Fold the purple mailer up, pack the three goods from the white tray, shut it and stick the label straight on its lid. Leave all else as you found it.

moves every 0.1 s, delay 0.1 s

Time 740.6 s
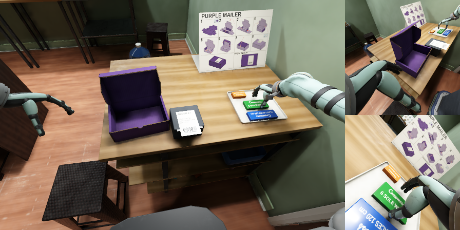C552 R603633376500600500488500599058t512504604i517575605m503575605e619569283 L420591314545582465476474407081t513510603i518411604m503410606e368536240 E490546

R500509500
R500505499
R500503499
hold
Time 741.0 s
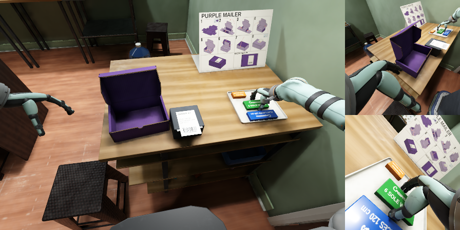C552 R603638376500600500488500599058t512504604i517575605m503575605e618572283 L420591314545582465476474407081t513510603i518411604m503410606e368536240 E490546

hold
Rt500503500i500496500m500497500
Rt500505500i500494500m500495500
hold
Rt500505500i500494500m500495500
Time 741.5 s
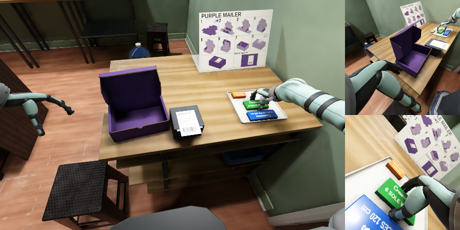C552 R603639376500600500488500599054t512506604i517572605m503572605e617572284 L420591314545582465476474407081t513510603i518411604m503410606e368536240 E490546

Rt500505500i500495500m500495500
Rt500499500i501500500m500495500
Rt500501500i500499500m500499500
Rt501506500i500497500
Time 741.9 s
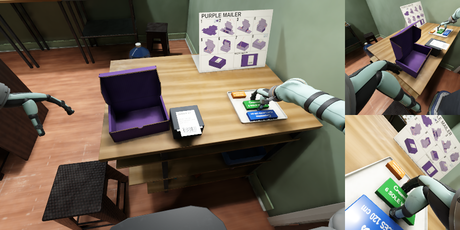C552 R603638376500600500488500599048t512507605i518568605m503568605e617572284 L420591314545582465476474407081t513510603i518411604m503410606e368536240 E490546

Rt501512499i500494499m500499499
Rt501513499i500493499m500498499
Ri500492499m500496499
Rm500495500
R499497498t500511499
R499493498
R500488499
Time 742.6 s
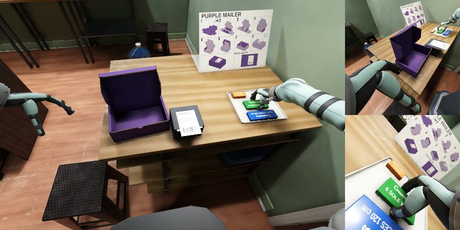C552 R603638376500600500488500599045t513510604i518567605m503568606e618572283 L420591314545582465476474407081t513510603i518411604m503410606e368536240 E490546

R500477499
R500470499
R500479499
hold
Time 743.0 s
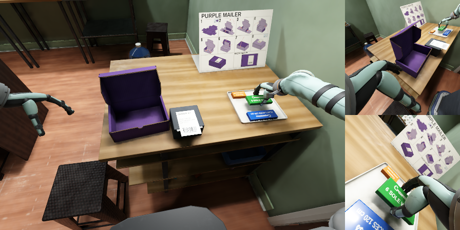C552 R603629376500600500488500599045t512510604i518567605m503568606e620567283 L420591314545582465476474407081t513510603i518411604m503410606e368536240 E490546

hold
hold
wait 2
R500498497
hold
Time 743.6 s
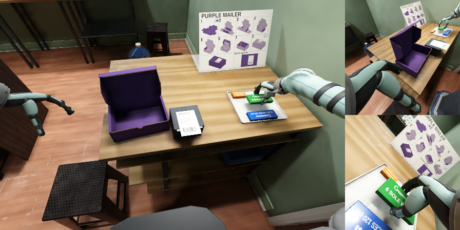C552 R603629376500600500488500599045t512510604i518567605m503568606e620566283 L420591314545582465476474407081t513510603i518411604m503410606e368536240 E490546

hold
R500498499
hold
R496497499
R477492502500499500500
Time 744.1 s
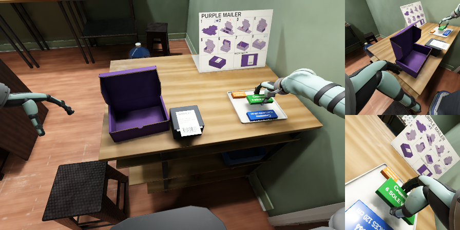C552 R603628375500600500488500599045t512510604i518567605m503568606e620566282 L420591314545582465476474407081t513510603i518411604m503410606e368536240 E490546

R455486505500498500500
R446483506500497500500
R444484505500497500500
R445485502500497500500
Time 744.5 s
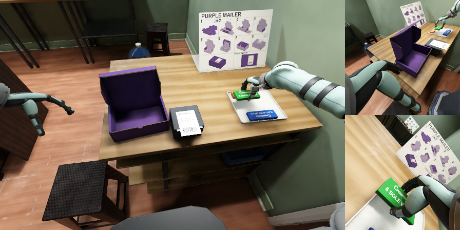C552 R584623378500600500485500599045t512510604i518567605m503568606e617566287 L420591314545582465476474407081t513510603i518411604m503410606e368536240 E490546

R445486498
R445488493500498500500
R446489488500497501500
R448491482500497501500
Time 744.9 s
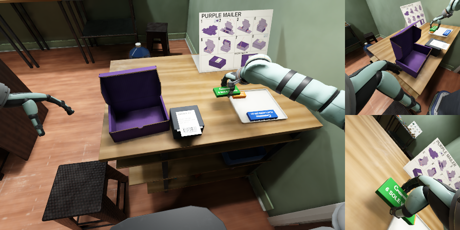C552 R559618377500600500481500598045t512510604i518567605m503568606e610568294 L420591314545582465476474407081t513510603i518411604m503410606e369536240 E490546

R450493476500497500500
R452495470500497500500
R454497467
R456498465500498501500
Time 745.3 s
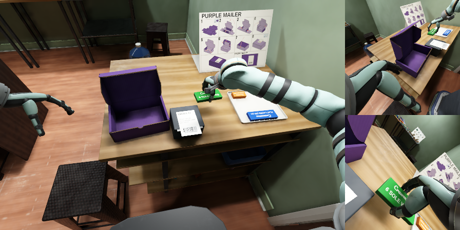C552 R537616365500600500477500597045t512510604i518567605m503568606e604571299 L420591314545582465476474407081t513510603i518411604m503410606e369536240 E490546

R457498463500497501500
R457498463499497500500
R456498465499497500500e472507514
R453498470e466507516
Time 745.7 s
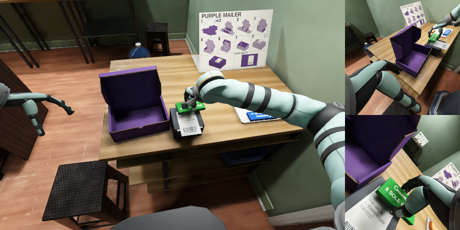C552 R517616350500600500474500596045t512510604i518567605m503568606e596575303 L420591314545582465476474407081t513510603i518411604m503410606e369536240 E490546

R451497474
R448497479
R447497485
R447497496
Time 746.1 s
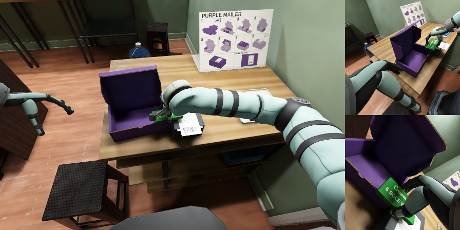C552 R494615339500600500473500596045t512510604i518567605m503568606e578578310 L420591314545582465476474407081t513510603i518411604m503410606e369536240 E490546

R448499507
R454509517
R463519522
R478532518
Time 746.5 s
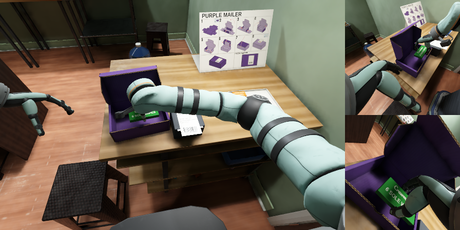C552 R472618344501600499473501596045t512510604i518567605m503568606e555579312 L420591314546582465476474407081t513510603i518411604m503410606e369536240 E490546

R493541511
R501537506e495512493
R503528502
R503516500
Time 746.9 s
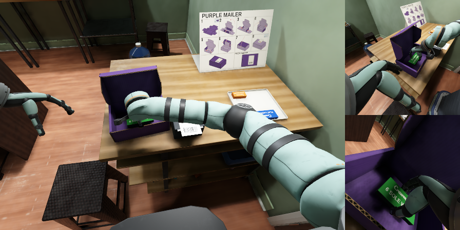C552 R468635349500600499473501596045t512510604i518567605m503568606e547584309 L420591314546582465476474407081t513510603i518411604m503410606e369536240 E490546

R502508500
R501503500
Rt500509499i500494500m500497499
R502499499t500503500i500498500m500499500
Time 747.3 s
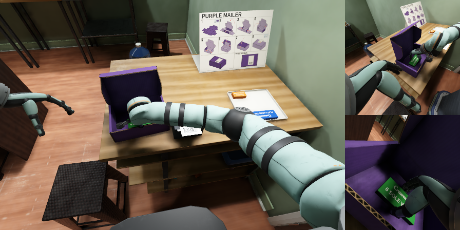C552 R468639349500600500472500596045t512510604i518567605m503568606e547586308 L420592314546582465476474407081t513510603i518411604m503410606e369536240 E490546

Rt500499500i500501500m500501500
Rt500499500i500501500m500501500
Rt500498500i500502500m500502500
Rt500498500i500503500m500503500
Rt500496500i500504500m500505500
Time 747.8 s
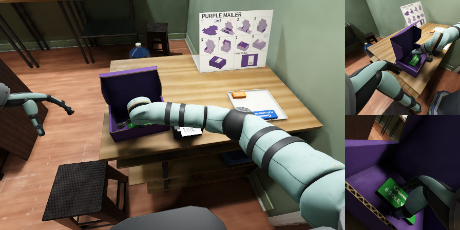C552 R468639349500600500472500596049t512507604i518569605m503569605e547586308 L420592314546582465476474407081t513510603i518411604m503410606e369536240 E490546

Rm500506500
Rt500498500
Rm500504500
hold
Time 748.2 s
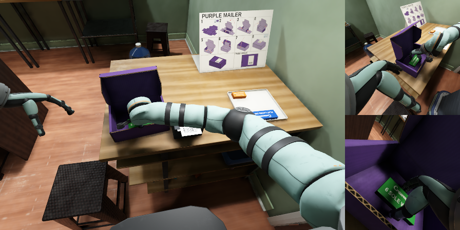C552 R468639349500600500473500596057t512504604i518572605m503574605e547586308 L420592314546582465476474407081t513510603i518411604m503410606e369536240 E490546

hold
hold
Rm500500501
hold
R502499499
Rm500499500
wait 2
R502472498m499498500
R504447494t501503500m500497500
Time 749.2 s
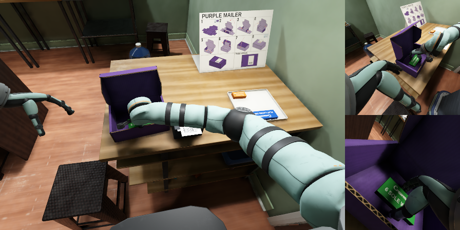C552 R468637349500600500473500596057t512504604i518572605m503575606e548586308 L420592314546582465476474407081t513510603i518411604m503410606e369536240 E490546

R512446484t501504500i500497500m500499499e513481511
R522456475t501508500i500495500m500498499
R537471475t500501500i499500500m500499500
R551486482t500499500i500502500
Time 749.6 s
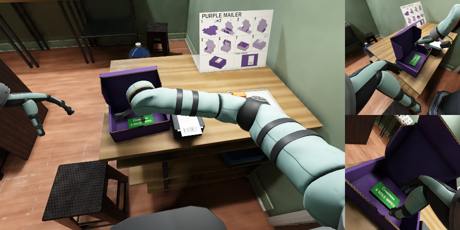C552 R475617341499600500472500596050t513509604i518569605m503573605e555579312 L420592314546582465476474407081t513510603i518411604m503410606e369536240 E490546

R559495496
R562501509
R560502519
R558502525500501499500
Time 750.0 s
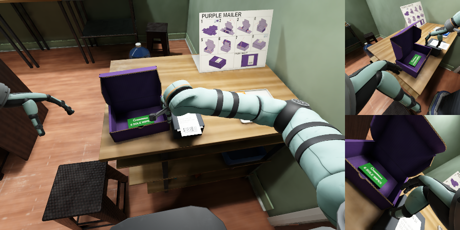C552 R500616341499600500472500596052t513507604i518572605m503572605e578579309 L420591314546582465476474407081t513510603i518411604m503410606e369536240 E490546

R554501531500502499500
R551501535500502499500
R550501537500503500500
R550500537500503500500
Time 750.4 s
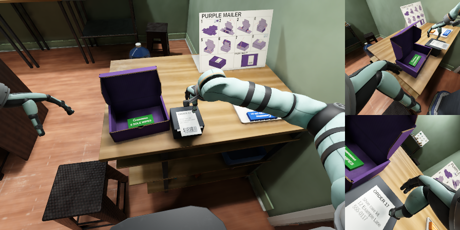C552 R524617356500600499475501597053t513507604i518572605m503572605e596575303 L420591314546582465476474407081t513510603i518411604m503410606e369536240 E490546

R553500531501503500500
R556501523501503500500
R559500512501503500500
R561500500500503500500e529483477
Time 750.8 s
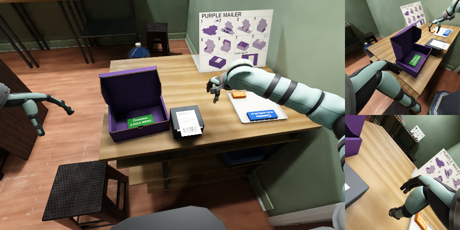C552 R548618369499600500479500598053t513507604i518572605m503572605e607571296 L420591314546582465476474407081t513510603i518411604m503410606e369536240 E490546

R561500488500503499500
R559499481500503499500
R558499478500503500500
R558501478500503500500
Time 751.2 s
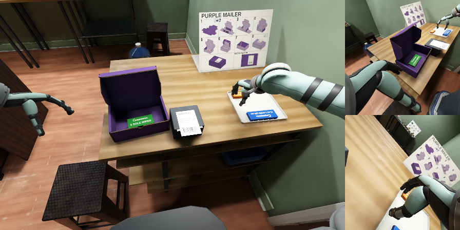C552 R574618363500600500484500599053t513507604i518572605m503572605e620562283 L420591314546582465476474407081t513510603i518411604m503410606e368536240 E490546

R556505481500502500500
R554510487500502500500
R544517498
R531522506
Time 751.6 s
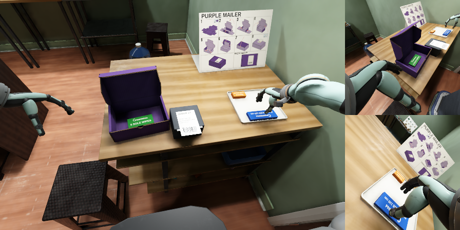C552 R599622357500600500487500599053t513507604i518572605m503572605e628551271 L420591314546582465476474407081t513510603i518411604m503410606e368536240 E490546

R516515506
R504504502500500499500
hold
hold
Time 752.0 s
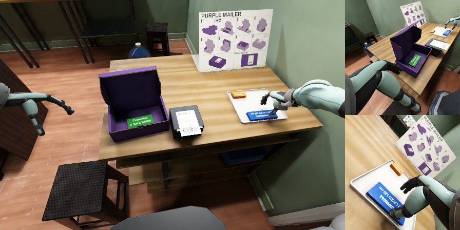C552 R605627359500600500487500599053t513507604i518572605m503572605e628555270 L420591314545582465476474407081t513510603i518411604m503410606e368536240 E490546

hold
hold
R499499499
R498498499
hold
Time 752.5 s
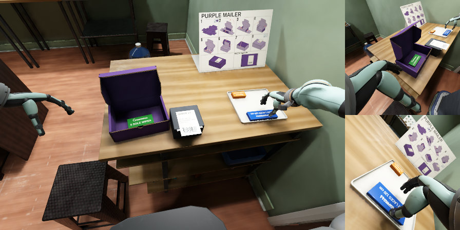C552 R605627359500600500487500599053t513507604i518572605m503572605e628555271 L420591314545582465476474407081t513510603i518411604m503410606e368536240 E490546

hold
hold
R500506499
R500513499
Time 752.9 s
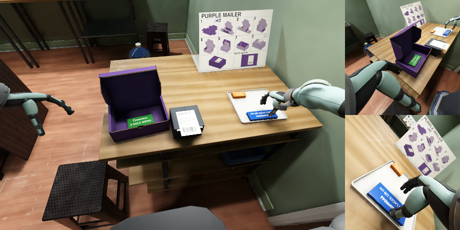C552 R604627359500600500487500599053t513507604i518572605m503572605e628555271 L420591314545582465476474407081t513510603i518411604m503410606e368536240 E490546

R500515499
R500514499
R499510499
R499506500
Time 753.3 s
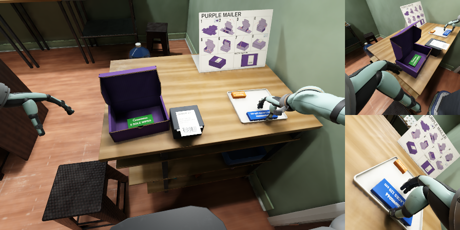C552 R604635359500600500487500599053t513507604i518572605m503572605e627560272 L420591314545582465476474407081t513510603i518411604m503410606e368536240 E490546

R499502503
R499499507
R499498508
R499498507
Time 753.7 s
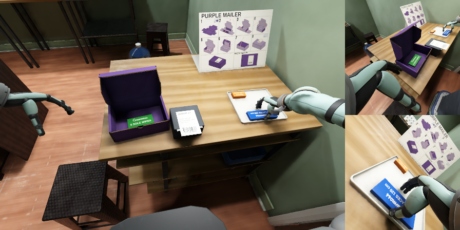C552 R604636362500600500487500599053t513507604i518572605m503572605e626562273 L420591314545582465476474407081t513510603i518411604m503410606e368536240 E490546

R499499503
R500500498
R500502497
R500505498
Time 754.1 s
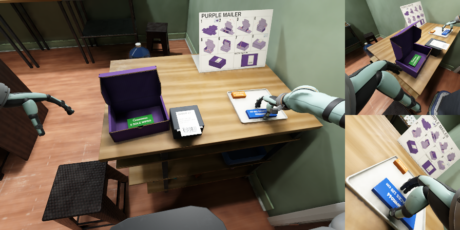C552 R604636363500600500487500599053t513507604i518572605m503572605e625563274 L420591314545582465476474407081t513510603i518411604m503410606e368536240 E490546

R500504498
R500502499
R500500499
hold
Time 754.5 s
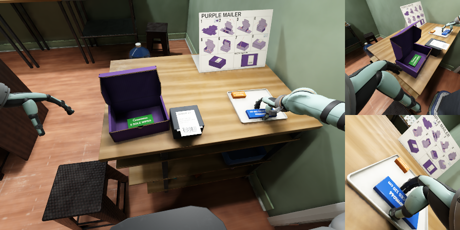C552 R604639363500600500487500599053t513507604i518572605m503572605e625565274 L420591314545582465476474407081t513510603i518411604m503410606e368536240 E490546

hold
Rt500503500i500497500m500497500
Rt500505500i500494500m500495500
Rt500505500
Rt500505500i500495500m500495500
Rt500504500i500495500m500495500
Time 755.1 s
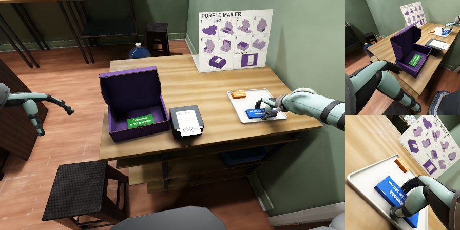C552 R604639363500600500487500599045t513511604i518567605m503568605e625565274 L420591314545582465476474407081t513510603i518411604m503410606e368536240 E490546

Rt500499500i500500501m500495500
Ri500501500m500498500
Rt500504500i500498500
Rt500510499i500495499
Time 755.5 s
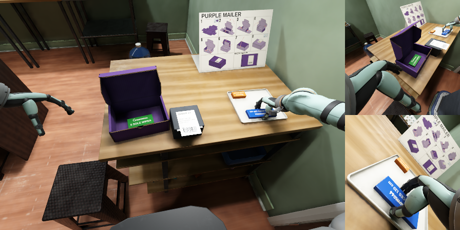C552 R604638362500600500487500599042t513511605i518566605m503565605e625565274 L420591314545582465476474407081t513510603i518411604m503410606e368536240 E490546

Rt501514498i500492499m500498499
Rt501512498
Rt501512499i499492499m500495499
R500498499
R500494499
R500487499i500492499
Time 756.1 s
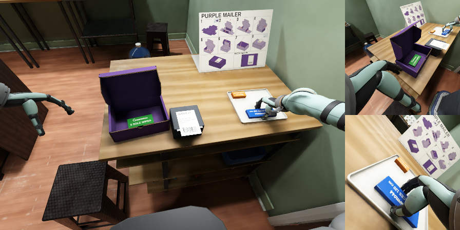C552 R604638362500600500487500599040t513513605i518565605m503565605e625565274 L420591314545582465476474407081t513510603i518411604m503410606e368536240 E490546

R499477499
R499471499
R499479499
hold
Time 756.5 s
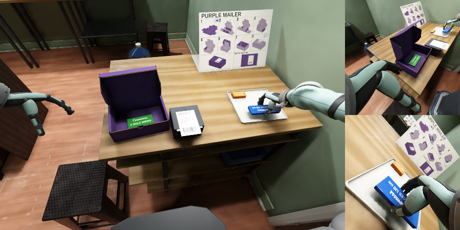C552 R604630362500600500487500599040t513512605i518565605m503565605e626559273 L420591314545582465476474407081t513510603i518411604m503410606e368536240 E490546

hold
hold
hold
R478493509500499500500
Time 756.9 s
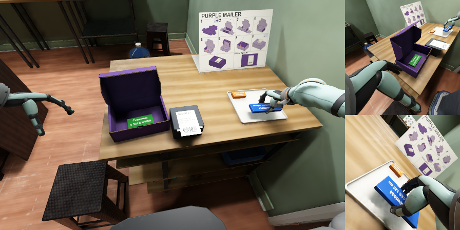C552 R604629362500600500487500599040t513512605i518565605m503565605e626558273 L420591314545582465476474407081t513510603i518411604m503410606e368536240 E490546

R457487520500498500500
R450486524500498500500
R449486524500498500500
R448486520501497500500
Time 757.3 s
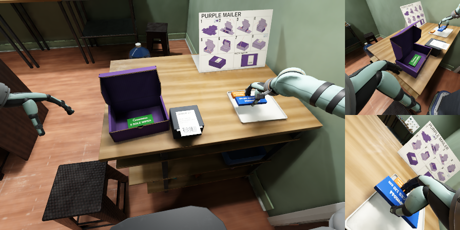C552 R586624371500600499484501599040t513512605i518565605m503565605e621563281 L420591314545582465476474407081t513510603i518411604m503410606e368536240 E490546

R447486514501497500500
R446487506500498500500
R445487498500498501500
R446490489501498501500
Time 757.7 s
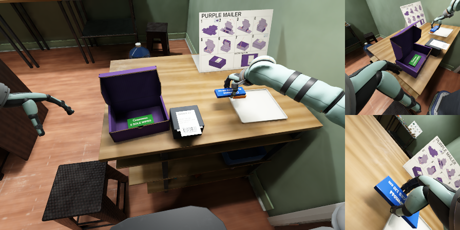C552 R562619377500600500481500598040t513512605i518565605m503565605e611567293 L420591314545582465476474407081t513510603i518411604m503410606e369536240 E490546

R448492480501498500500e485502513
R451494473500497500500t500512498m501496499
R453495469
R455497466499498501500
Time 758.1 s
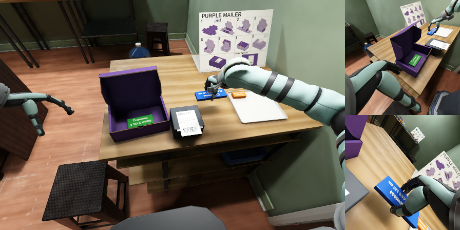C552 R539617367500600500477500597040t513512605i518565605m503565605e605569298 L420591314546582465476474407081t513510603i518411604m503410606e369536240 E490546

R456498464500497501500
R456499463500497500500
R456498464499498500500
R455498467
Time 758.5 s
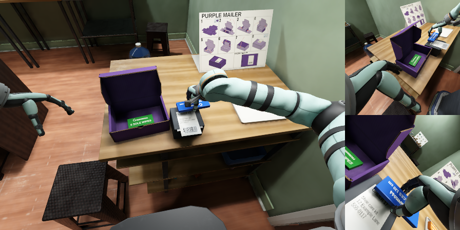C552 R519616352500600500474500597040t513512604i518565605m504565605e598573303 L420591314545582465476474407081t513510603i518411604m503410606e369536240 E490546

R452498471
R449497477
R447497482
R446497490
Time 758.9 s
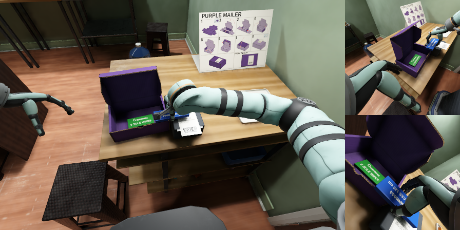C552 R497616341500600500474500596040t513512604i518565605m504565605e581577309 L420591314545582465476474407081t513510603i518411604m503410606e369536240 E490546

R446498499
R449502512
R456509522
R471524521
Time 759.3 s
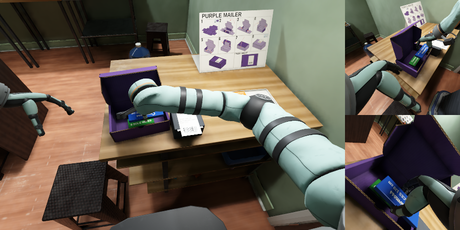C552 R473617343501600499474501596040t513512604i518565605m504565605e557578313 L420591314546582465476474407081t513510603i518411604m503410606e369536240 E490546

R487537515
R497536508e492511494
R501527502
R503516500
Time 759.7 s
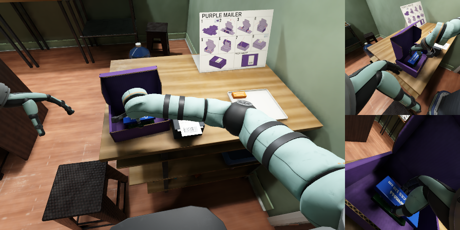C552 R467631348500600499473501596040t512512604i518565605m504565605e547582310 L420591314546582465476474407081t513510603i518411604m503410606e369536240 E490546

R502507500
R501502500
Rt501509499i500494499m500497499
R502499499t500503500i500498500m500499500
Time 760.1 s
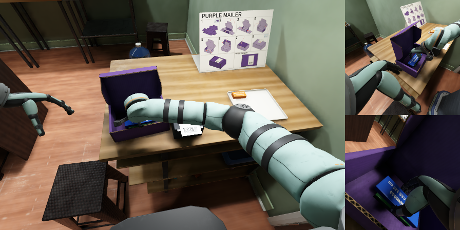C552 R467635348500600500473500596040t512512604i518565605m504565605e547584309 L420591314546582465476474407081t513510603i518411604m503410606e369536240 E490546

R502499499t500499500i500501500m500501500
Rt500499500i500501500m500501500
Rt500498500i500502500m500502500
Rt500498500i500502500m500503500
Rt500496500i500505500m500504500
Rt500497500m500504500
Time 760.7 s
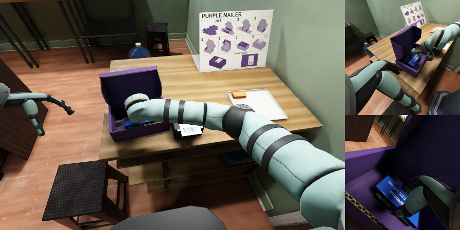C552 R467635348500600500473500596045t513510605i518567605m504567605e547584309 L420591314546582465476474407081t513510603i518411604m503410606e369536240 E490546

Rt500498500i500503500
hold
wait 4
R502498499
hold
